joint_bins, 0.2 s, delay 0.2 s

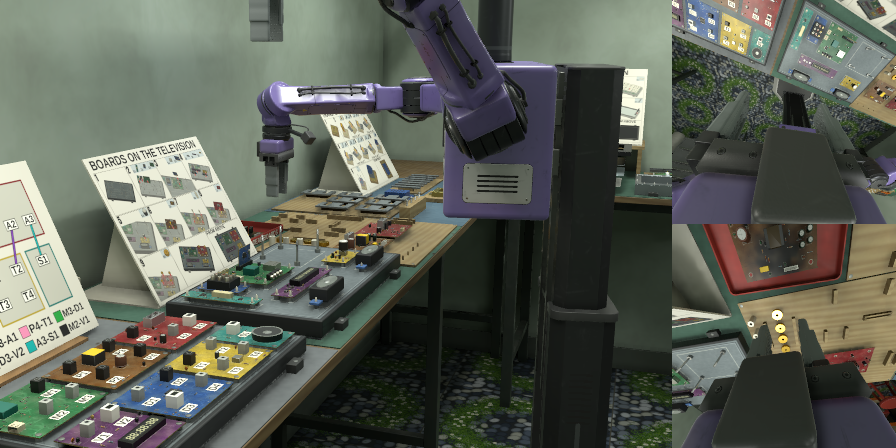R joints 81 71 97 89 -60 -106 64, 521 -440 931, 2 -1 -100, -22 -98 1, 40. L joints 153 41 66 93 10 -139 102, 407 195 1287, 0 0 -100, 0 -100 0, 94. Torso joints 749. Base. Camera 133 1513 1275, 12 -97 -21, -99 -13 1

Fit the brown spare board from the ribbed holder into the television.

131 162 121 175 124 133 139 109 128 128 128 128 128 128 128 255 128 128 128 128
